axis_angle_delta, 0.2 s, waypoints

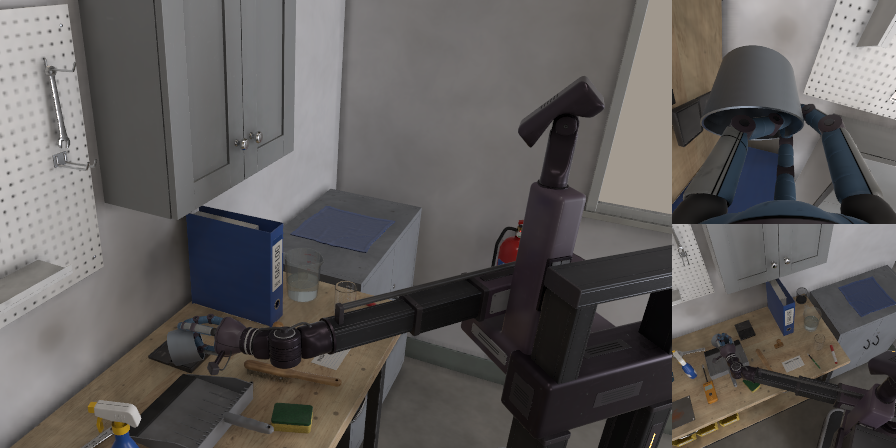R 131 986 237, 66 75 -10, 27 -11 96, 5, tips 0 1 142, 12 11 150, -11 10 150. Camera -1042 1122 1063, 83 -35 -43, -37 -93 5

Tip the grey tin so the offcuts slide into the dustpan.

position: 0.0 0.0 -1.6; rotation: 0.74 -0.67 0.02 0.2; gripper: 0.0; thumb: 0.0 1.3 -1.0; index: -0.9 -1.2 -0.6; middle: 0.9 -1.2 -0.6
